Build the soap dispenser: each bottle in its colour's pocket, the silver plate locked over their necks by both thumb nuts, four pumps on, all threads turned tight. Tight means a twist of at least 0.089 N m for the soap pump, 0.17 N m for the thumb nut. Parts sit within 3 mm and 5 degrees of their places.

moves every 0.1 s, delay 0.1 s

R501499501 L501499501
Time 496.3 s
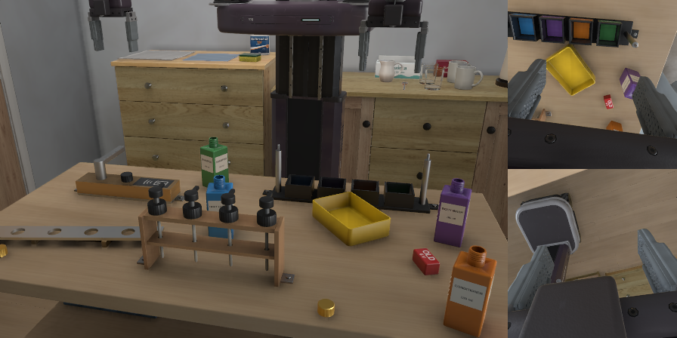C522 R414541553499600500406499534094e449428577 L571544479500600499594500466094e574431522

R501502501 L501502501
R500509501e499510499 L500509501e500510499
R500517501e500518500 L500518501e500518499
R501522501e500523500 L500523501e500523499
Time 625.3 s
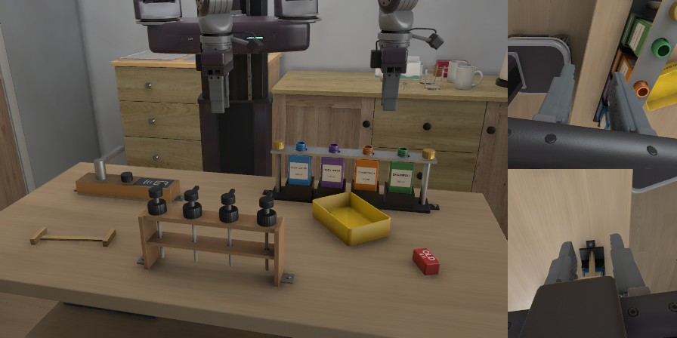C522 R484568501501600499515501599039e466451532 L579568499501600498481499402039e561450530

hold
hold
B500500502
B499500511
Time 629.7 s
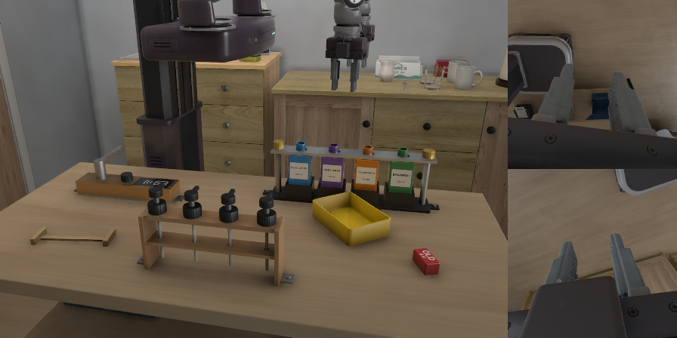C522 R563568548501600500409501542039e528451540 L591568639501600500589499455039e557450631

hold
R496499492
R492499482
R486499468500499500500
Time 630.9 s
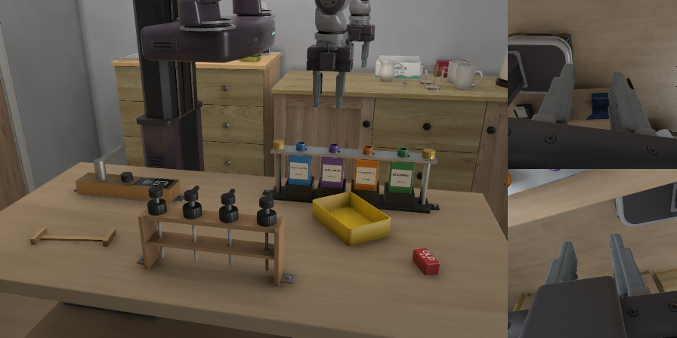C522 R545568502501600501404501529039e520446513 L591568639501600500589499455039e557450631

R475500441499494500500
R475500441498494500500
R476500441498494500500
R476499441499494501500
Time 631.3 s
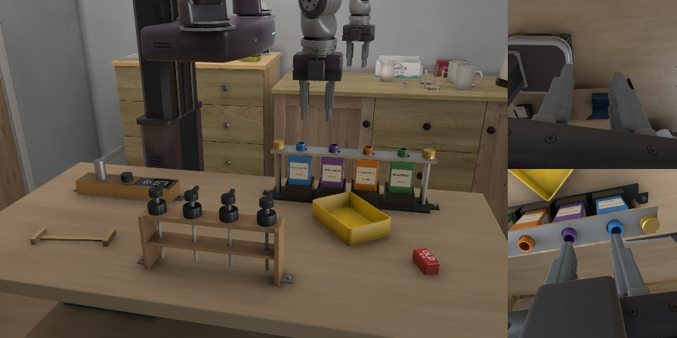C522 R535568478501600501402501521039e514447498 L591568639501600500589499455039e557450631

R475499440499493501500
R475500440498493501500
R476500441498494500500
R476500441499494500500
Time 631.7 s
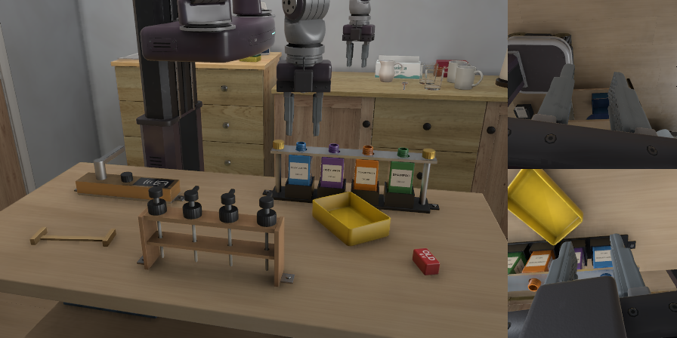C522 R525568453501600500401501511039e506451484 L591568639501600500589499455039e557450631

R476500441499494501500
R476502441499494501500
R476504442499494500500
R477507445498495500500
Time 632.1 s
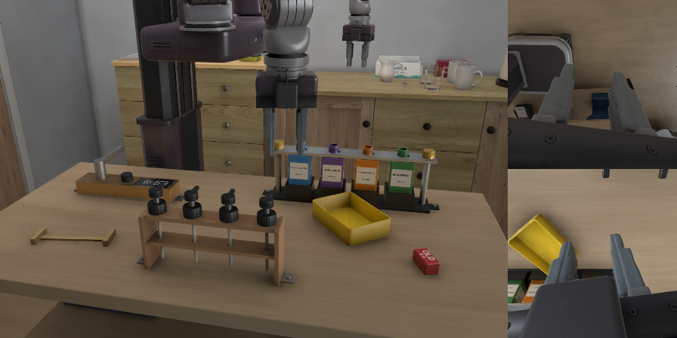C522 R516569428500600501400500503039e500458471 L591568639501600500589499455039e557450631

R479510450498497500500
R485512465
R492512481
R497507493
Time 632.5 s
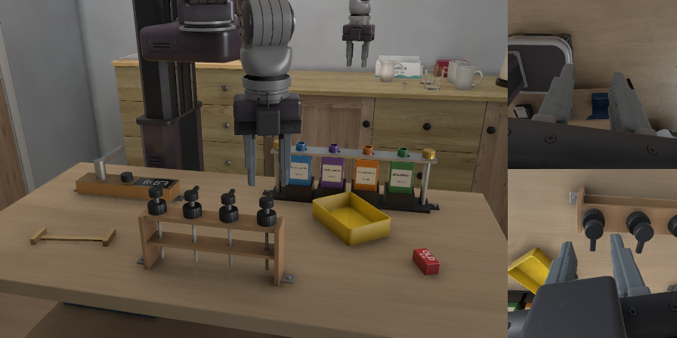C522 R508573410501600500400501499039e495469461 L590568639501600500589499455039e557450631

hold
hold
hold
hold
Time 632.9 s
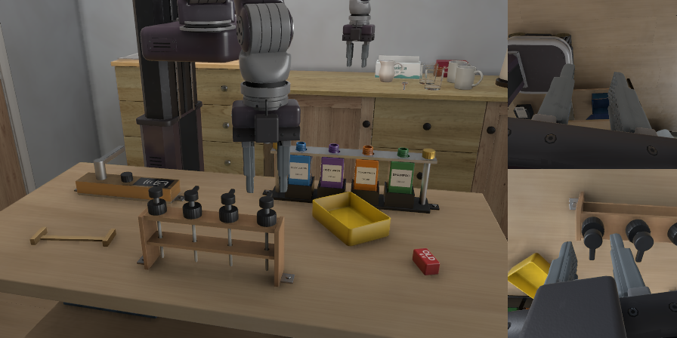C522 R508575409500600499400500499039e495471459 L591568639501600500589499455039e557450631

hold
hold
R500499502
hold
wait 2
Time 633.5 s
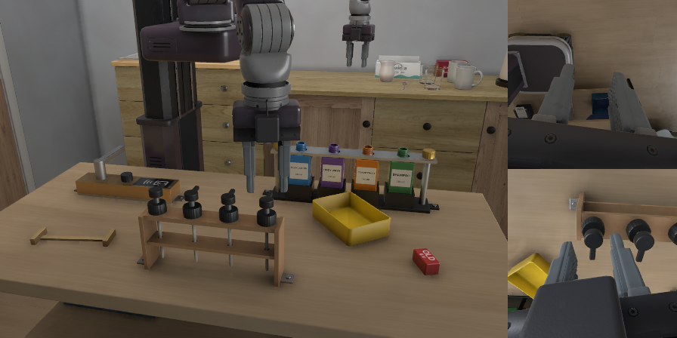C522 R508575409500600499400500499039e495471459 L591568639501600500589499455039e557450631

R499507501
R499516502
R499525502
R499528501
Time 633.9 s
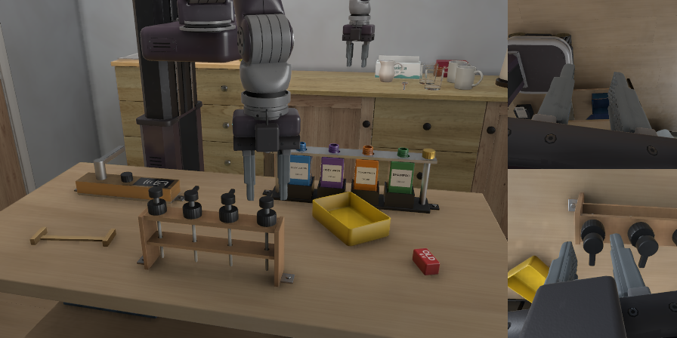C522 R508580409500600499400500499039e495474459 L591568639501600500589499455039e557450631

R499524501500500501500
R499514501
R499505501
R499501501
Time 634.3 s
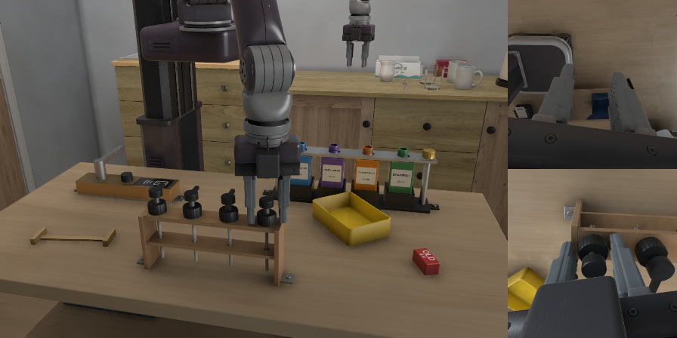C522 R508588409499600499400499499039e496481457 L591568639501600501589499455039e557450631

hold
hold
R500498501500500499486
hold
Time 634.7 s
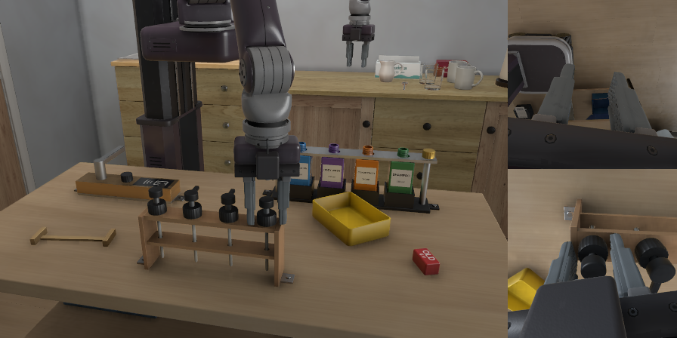C522 R508589409499600499400499499039e496482456 L591568639501600500589499455039e557450631

R499499501
hold
hold
R499499501500500500495
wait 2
R500492501
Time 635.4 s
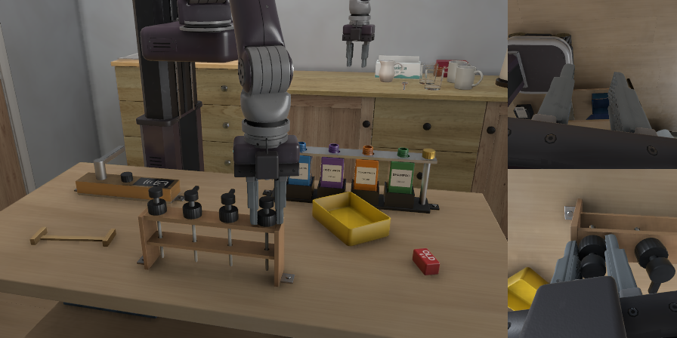C522 R508589409500600499400500499029e495482456 L591568639501600500589499455039e557450631

R500482501
R499466501500496500500
R499453501500488500500
R500445502500472500500
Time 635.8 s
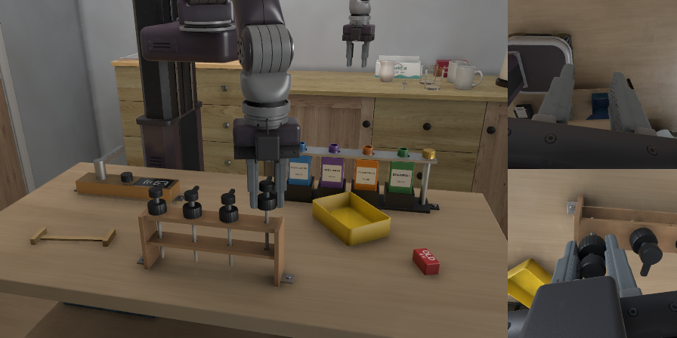C522 R508579409500600499400500495029e495476458 L591568639501600501589499455039e557450631

R503446504501456500500
R514455513501447500500
R525467523501445500500
R533478530500444500500
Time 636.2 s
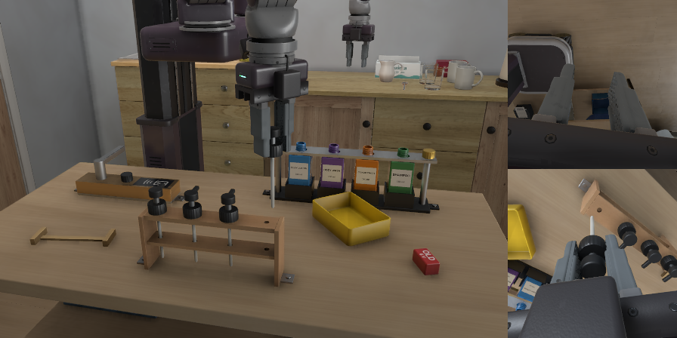C522 R512559413500600499423500436029e495461464 L590568639501600501589499455039e557450631

R536486533500444500500
R537491534501444500500
R536494534501444500500
R537496534501444499500
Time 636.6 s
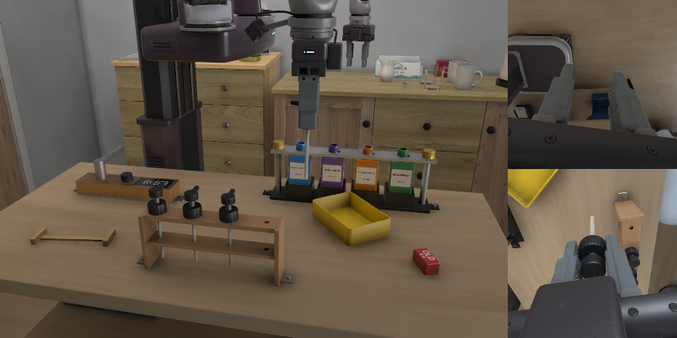C522 R527554426499600499493499400029e502453473 L591568639501600501589499455039e557450631

R537498534500444499500
R537499534500444499500
R538499534500444499500
R538499535500444500500
